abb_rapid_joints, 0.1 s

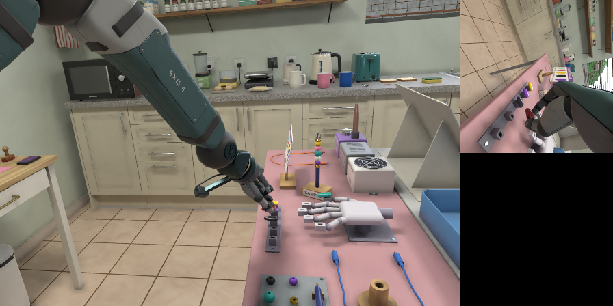R joints 33 48 97 -12 -42, 607 -374 83, 2 -50 -87, 100 -2 3, 4, tips 15 33 124, 16 59 126, 7 45 63. Torso joints 650. Base. Camera -81 -402 452, 93 16 -32, 14 -99 -7
MoveAbsJ [33.4,47.8,96.5,-12.2,-42.2], vmax, fine, tool0;
g_MoveTo 3.7;
Set_thumb [15.2,33.0,124.1];
Set_index [15.7,58.6,125.6];
Set_middle [6.8,44.7,63.0];
Set_torso [649.6];
Set_base [0.0,0.0,0.0];

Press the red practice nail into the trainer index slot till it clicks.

MoveAbsJ [33.9,50.0,91.8,-9.7,-42.6], vmax, fine, tool0;
g_MoveTo 0.0;
Set_thumb [16.2,41.7,121.8];
Set_index [16.9,49.6,122.2];
Set_middle [6.8,44.8,63.0];
